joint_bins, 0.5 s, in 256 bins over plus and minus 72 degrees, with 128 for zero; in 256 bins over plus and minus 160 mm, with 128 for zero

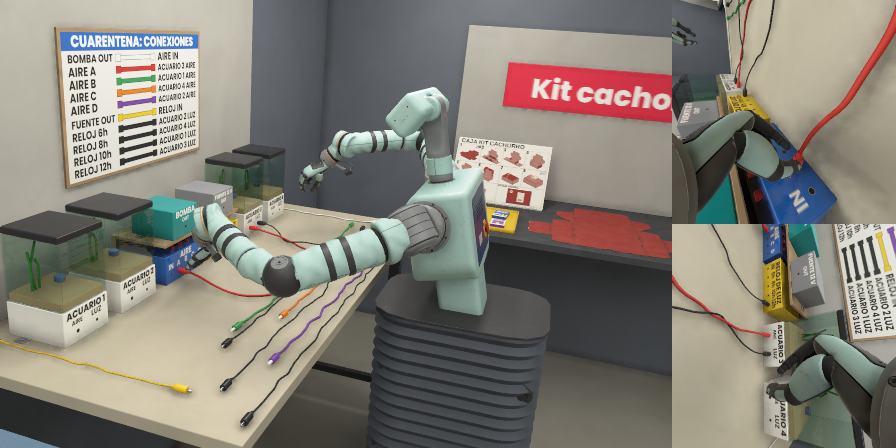R joints 95 95 -75 115 91 -58 21, 564 -325 979, 27 -32 -91, 78 63 1, 9, tips 13 24 104, 13 54 105, 6 36 62. L joints 66 49 -35 78 97 -72 -58, 685 200 867, 61 11 -78, 3 99 17, 9, tips 12 -24 104, 13 -55 106, 5 -37 62. Torso joints 164. Base. Camera -143 1554 1501, 29 -91 -30, -94 -32 7

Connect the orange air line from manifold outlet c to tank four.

121 134 126 129 117 129 145 28 128 128 128 128 128 128 128 128 128 129 140 125 147 113 125 179 28 128 128 128 128 128 128 128 128 128 128 128 128 128
